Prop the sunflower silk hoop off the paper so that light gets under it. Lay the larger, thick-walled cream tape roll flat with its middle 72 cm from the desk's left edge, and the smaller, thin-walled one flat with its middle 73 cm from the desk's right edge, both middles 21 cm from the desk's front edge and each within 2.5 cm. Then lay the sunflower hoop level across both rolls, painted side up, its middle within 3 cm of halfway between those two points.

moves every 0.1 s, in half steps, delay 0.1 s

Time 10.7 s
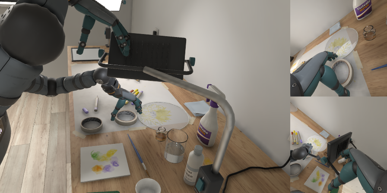C529 R474546396500600499595500531096t515488623i521606624m504606625r487607622l472604602e462521325 L490632446500600500416500446096t515518620i521388621m504387622r487387618l472390598e409608452

hold
hold
hold
Lt500496503i500509504m500506503r500504503l500508505
hold
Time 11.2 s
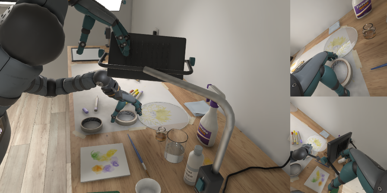C529 R474546395500600499595500531096t515488623i521606624m504606625r487607622l472604602e462521325 L490634446500600500416500446096t515518620i521388621m504388622r487387618l472390598e409609452

L498500499t500495503r500505503
Lt500493502i500504501m500505501r500507501l500501501
Lt500494502i500505501m500505501r500507501
Li500505500r500505500
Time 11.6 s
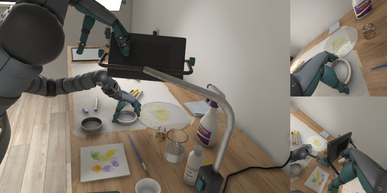C529 R474546395500600499595500531096t515488623i521606624m504606625r487607622l472604602e462521325 L490634446500600500416500446096t515511623i521398625m504393625r488395622l472397603e408609452

Lt500503499i500501500r500505500l500502501
Li500499500m500506500r500504500l500503502
Lr500505500
Lm500506500r500505500l501500500
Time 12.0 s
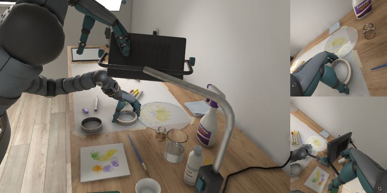C529 R474546395500600499595500531096t515488623i521606624m504606625r487607622l472604602e462521325 L490634446500600501416500446096t515513623i521399625m504396625r488401622l472399604e408609452

Lm500506501r500505500l501503502
Lm500507501r500505500l500504502
L499498497m500506500r500505500l500503502
Lt500489503i500503501m499500500r500499500l500503501
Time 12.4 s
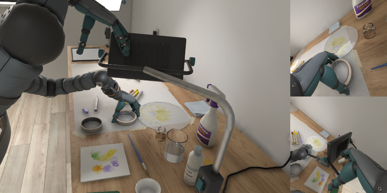C529 R474546396500600499595500531096t515488623i521606624m504606625r487607622l472604602e462521325 L490634446500600500416500446096t515514622i521398625m504403625r488407622l472403606e408609452

Lt500483504i500506501
Lt500478504i500509502m500501500
L499488497t499483503m501507500r500504500
L498466499
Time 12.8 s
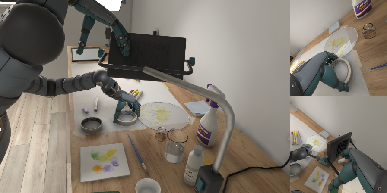C529 R474546396500600499595500531096t515488623i521606624m504606625r487607622l472604602e462521325 L490634446499600500416500446092t515506624i521400626m504400625r487404621l473408608e408609452

L495446511501498498500
L485434531501492498500
L476446555500488500500
L469472578500482500500
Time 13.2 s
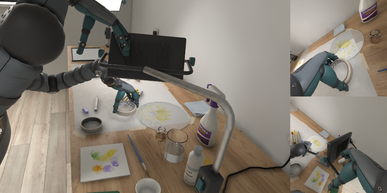C529 R474546395500600499595500531096t515488623i521606624m504606625r487607622l472604602e462521325 L488622451500600500418501442089t515506625i521401626m504402625r487406621l473408608e410605454

L462490593500478500500
L461498594500478500500
L461498594500480500500
L462498593500480500500e465476516
